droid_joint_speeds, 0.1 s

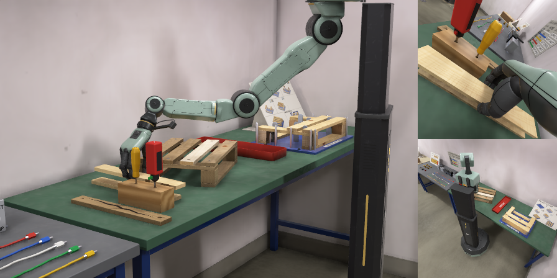R joints -26 42 54 28 -71 -51, 672 409 918, 0 0 -100, 27 96 0, 49, tips 20 21 149, 31 89 150, 8 89 150, -13 49 72. Torso joints 714. Base. Camera -290 2297 1496, 33 -92 -21, -94 -34 0

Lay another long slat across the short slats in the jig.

[0.10, -0.18, 0.89, -0.09, -0.63, 0.40, 0.71, -0.005, -0.057, 0.020, 0.003, 0.029, 0.010, 0.003, 0.030, 0.010, 0.000, 0.001, -0.009, -0.001, 0.000, 0.000, 0.00]
